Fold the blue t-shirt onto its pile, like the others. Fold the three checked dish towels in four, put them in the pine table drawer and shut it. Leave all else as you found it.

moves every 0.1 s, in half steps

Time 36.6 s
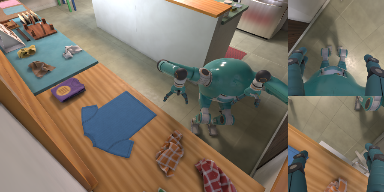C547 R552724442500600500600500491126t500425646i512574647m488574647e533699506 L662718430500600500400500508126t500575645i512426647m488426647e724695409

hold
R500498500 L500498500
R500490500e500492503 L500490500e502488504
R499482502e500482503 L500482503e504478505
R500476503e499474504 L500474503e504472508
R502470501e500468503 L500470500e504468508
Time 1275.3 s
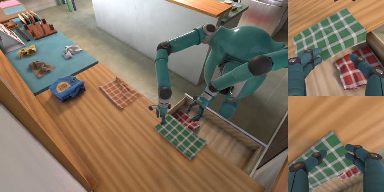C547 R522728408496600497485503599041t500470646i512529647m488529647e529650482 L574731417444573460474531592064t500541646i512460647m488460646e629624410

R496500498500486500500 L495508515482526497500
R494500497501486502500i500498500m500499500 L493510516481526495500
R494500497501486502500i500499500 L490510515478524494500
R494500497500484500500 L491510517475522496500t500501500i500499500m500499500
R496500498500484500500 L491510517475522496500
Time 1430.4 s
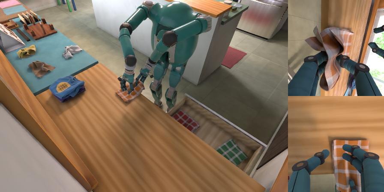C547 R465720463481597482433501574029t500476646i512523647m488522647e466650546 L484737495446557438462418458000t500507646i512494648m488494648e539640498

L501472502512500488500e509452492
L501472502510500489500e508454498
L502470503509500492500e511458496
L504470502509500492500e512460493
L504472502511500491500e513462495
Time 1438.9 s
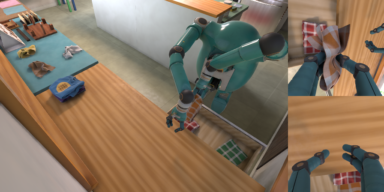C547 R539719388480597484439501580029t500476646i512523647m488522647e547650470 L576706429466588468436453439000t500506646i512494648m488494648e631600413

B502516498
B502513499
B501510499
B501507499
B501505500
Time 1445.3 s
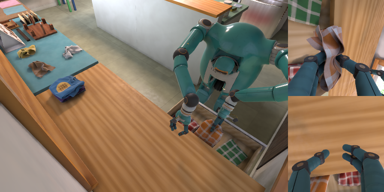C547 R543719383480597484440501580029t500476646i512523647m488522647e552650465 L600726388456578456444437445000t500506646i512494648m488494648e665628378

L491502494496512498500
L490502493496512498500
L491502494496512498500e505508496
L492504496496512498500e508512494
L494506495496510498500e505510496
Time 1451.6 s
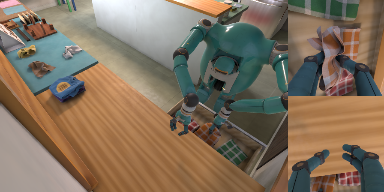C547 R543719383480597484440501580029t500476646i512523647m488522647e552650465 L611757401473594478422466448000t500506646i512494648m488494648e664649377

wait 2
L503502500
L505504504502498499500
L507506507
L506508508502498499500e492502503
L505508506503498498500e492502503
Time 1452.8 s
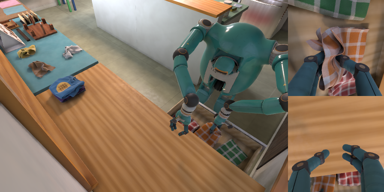C547 R543719383480597484440501580029t500476646i512523647m488522647e552650465 L614760404476595480423469444000t500506646i512494648m488494648e663651377

L505508506
L505508506503498498500
L505510506
L505510504502498499500
L505508504502498499500
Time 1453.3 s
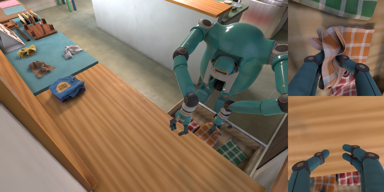C547 R543719383480597484440501580029t500476646i512523647m488522647e552650465 L615763405478596481424471442000t500506646i512494648m488494648e663654378

L504508505502498499500
L505510506502498499500
L505510504
L504508505500498500500
L504508505498498501500
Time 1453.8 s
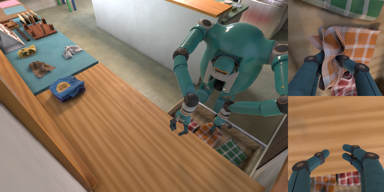C547 R543719383480597484440501580029t500476646i512523647m488522647e552650465 L616765406479596482425472440000t500506646i512494648m488494648e664656378

L504510505500498503500
L504510505500498503500
L505510504
L504510505498500501500
L504510505498498501500e498510504
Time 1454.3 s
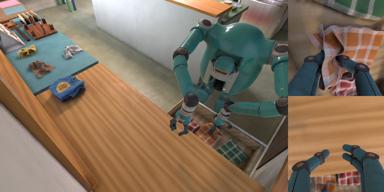C547 R543719383480597484440501580029t500476646i512523647m488522647e552650465 L617768408477595481426470440000t500506646i512494648m488494648e665660378

L504510505500498503500e500510503
L504510505
L504512505500498503500
L502510503
L502508503
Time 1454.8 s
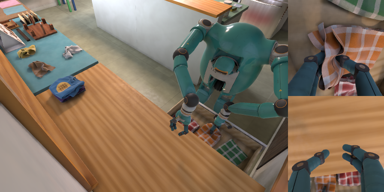C547 R543719383480597484440501580029t500476646i512523647m488522647e552650465 L618770409476595480428468438000t500506646i512494648m488494648e665663379

L501504502498500501500
hold
hold
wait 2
L499500498t500471481i500524486m500524486
L495500496t500483490i500514492m500514492
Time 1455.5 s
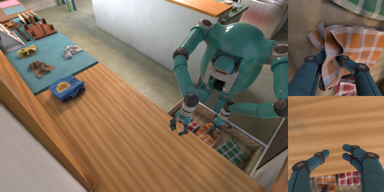C547 R543719383480597484440501580029t500476646i512523647m488522647e552650465 L618771409475594479428467439000t500506646i512494648m488494648e666664379

L494502495t500499497i500501497m500501497
L494502495t500509500i500493499m500493499
L495500496502500499500t500507500i500495499m500494499
Lt500512501i500489500m500489500
L500498500500500497500t500507500i500493500m500493500
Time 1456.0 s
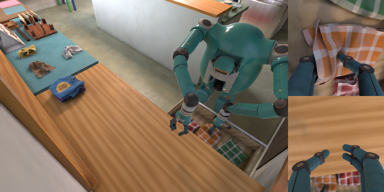C547 R543719383480597484440501580029t500476646i512523647m488522647e552650465 L617771408475595480428468438011t500515645i512487646m488487646e665663379

Lt500507500i500492500m500492500
L501500502503500498500
L502500503506500495500
L505498504505500494500
L507500507504500495500
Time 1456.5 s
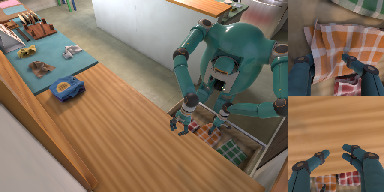C547 R543719383480597484440501580029t500476646i512523647m488522647e552650465 L618771409479596482427473437025t500522645i512479646m488479646e664662379

L509500509504500495500
L509500509504500495500e491492501
L507500507504500495500
L506500508505500494500
L506498505505500494500
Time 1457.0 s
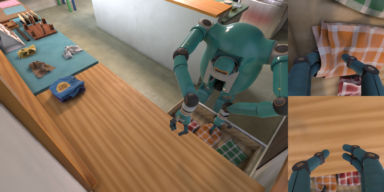C547 R543719383480597484440501580029t500476646i512523647m488522647e552650465 L620771411484598486426479437026t500522645i512479646m488479646e662660379

L505492504504500495500
L504490502502500496500
L501488502503500498500
L501488502503500498500
L501488502503500498500
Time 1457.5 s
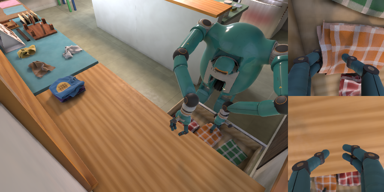C547 R543719383480597484440501580029t500476646i512523647m488522647e552650465 L621768412487599489425483436026t500522645i512479646m488479646e662657379

L501490502502500496500
L500490500
L501488502500500497500
L503488500503500498500
L503488500
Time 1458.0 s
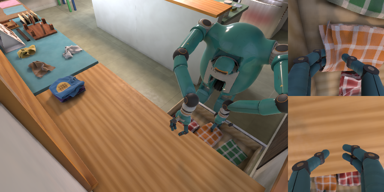C547 R543719383480597484440501580029t500476646i512523647m488522647e552650465 L621765412490599491425486436026t500522645i512479646m488479646e662654378

L501490502e494486499
L501490502
L501490502
L500488500
L501488502500500497500
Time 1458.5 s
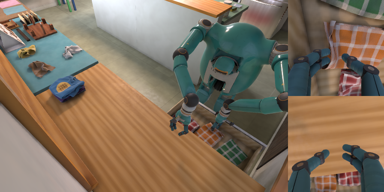C547 R543719383480597484440501580029t500476646i512523647m488522647e552650465 L622762413490599492425487436026t500522645i512479646m488479646e661651378

L501488502
L501490502
L501490502
L501488502
L502488499
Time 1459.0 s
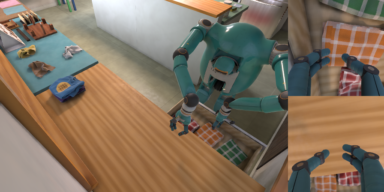C547 R543719383480597484440501580029t500476646i512523647m488522647e552650465 L622759413491599492424488436026t500522645i512479646m488479646e661648378

L502490499
L501490502
L501488502
L501488502
L500488500498500501500
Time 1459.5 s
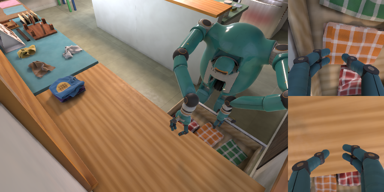C547 R543719383480597484440501580029t500476646i512523647m488522647e552650465 L622756413491599492424488436026t500522645i512479646m488479646e662646377

L500488500
L500490500
L500490500500500503500
L501488502
L501488502e498486501
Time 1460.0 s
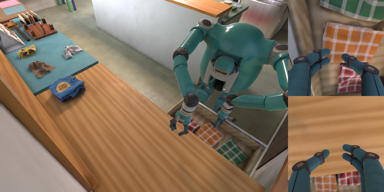C547 R543719383480597484440501580029t500476646i512523647m488522647e552650465 L622753413489599491425486436026t500522645i512479646m488479646e664644377

L501488502
L501490502498500501500
L500490500
L500488500
L500488500
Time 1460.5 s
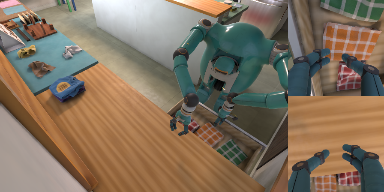C547 R543720383480597484440501580029t500476646i512523647m488522647e552650465 L622750413488599490425485436026t500522645i512479646m488479646e664641377

L500490500
L500490500498500501500
L500488500
L500488500
L501488502
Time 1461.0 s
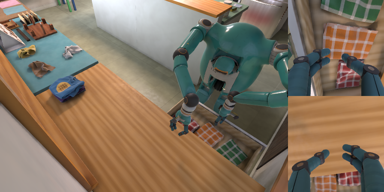C547 R543719383480597484440501580029t500476646i512523647m488522647e552650465 L623747414488599490425484436026t500522645i512479646m488479646e665639377

L501488502498500501500
L500492500
L500496500
hold
hold
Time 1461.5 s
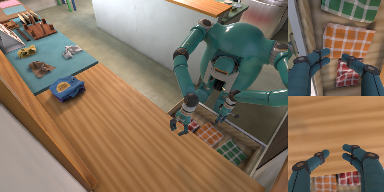C547 R543719383480597484440501580029t500476646i512523647m488522647e552650465 L623745414487599489425483436026t500522645i512479646m488479646e665638376

hold
B496499500
B485496500
B470493500
B457490501
B449489501
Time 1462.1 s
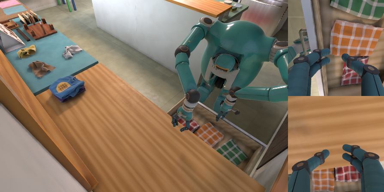C547 R548720392480597484440500580029t500476646i512523647m488522647e557650475 L628745424488599489425484436026t500522645i512479646m488479646e671638387

B447488500
B452489500
B463492501
B477495501
hold
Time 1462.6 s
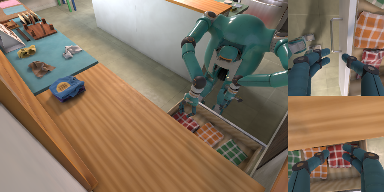C547 R560719414480597484440501580029t500476646i512523647m488522647e569650496 L640744445487598488425483436026t500522645i512479646m488479646e682638407

hold
hold
hold
hold
hold
